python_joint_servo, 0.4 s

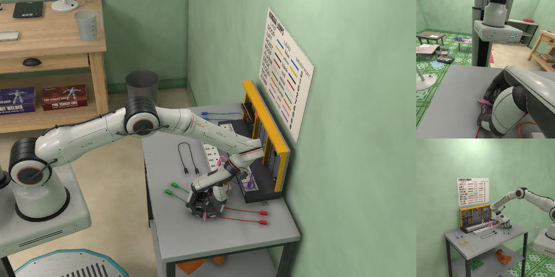R joints 13 64 60 -144 -123 74, 556 -194 798, -24 -37 -90, -83 55 0, 0, tips 25 50 154, 26 80 157, 9 62 105, -14 57 94, -30 56 84. Torso joints 510. Base. Camera 66 -1074 2033, 37 66 -65, 89 -45 4
arm.servo_j([0.227, 1.111, 1.056, -2.517, -2.154, 1.290])
arm.gripper.move(0.000)
arm.move_thumb(0.025, 0.050, 0.154)
arm.move_index(0.026, 0.080, 0.157)
arm.move_middle(0.009, 0.062, 0.105)
arm.move_ring(-0.014, 0.057, 0.094)
arm.move_little(-0.030, 0.056, 0.084)
torso.move(0.510)
base.move(0.000, 0.000, 0.000)

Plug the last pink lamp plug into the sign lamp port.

arm.servo_j([0.228, 1.114, 1.056, -2.517, -2.154, 1.288])
arm.move_thumb(0.027, 0.063, 0.148)
arm.move_index(0.029, 0.067, 0.149)
arm.move_middle(0.009, 0.061, 0.100)
arm.move_ring(-0.014, 0.057, 0.090)
arm.move_little(-0.029, 0.057, 0.080)
